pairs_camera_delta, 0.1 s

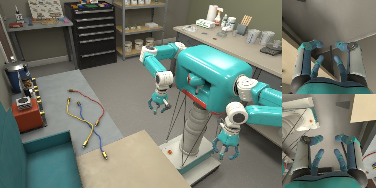R 89 85 1044, -11 75 66, -93 -31 20, 44, tips 0 -29 123, 29 0 123, 0 29 123, -29 0 123. L 364 262 826, -2 88 47, 64 -35 69, 44, tips 0 29 123, 29 0 123, 0 -29 123, -29 0 123. Base. Camera 768, 5 -81 -58

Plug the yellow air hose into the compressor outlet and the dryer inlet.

R: position x=+0 y=+0 z=+0 rotation rx=+0.0 ry=+0.1 rz=+0.1 grip=+1 thumb thumb_x=+0 thumb_y=+0 thumb_z=+0 index index_x=+1 index_y=+0 index_z=+0 middle middle_x=+0 middle_y=+0 middle_z=+0 ring ring_x=-1 ring_y=+0 ring_z=+0 | L: position x=+0 y=+0 z=+0 rotation rx=+0.0 ry=+0.1 rz=+0.1 thumb thumb_x=+0 thumb_y=+0 thumb_z=+0 index index_x=+0 index_y=+0 index_z=+0 middle middle_x=+0 middle_y=+0 middle_z=+0 ring ring_x=+0 ring_y=+0 ring_z=+0 | base forward=-22 left=+7 turn_left=-6.7
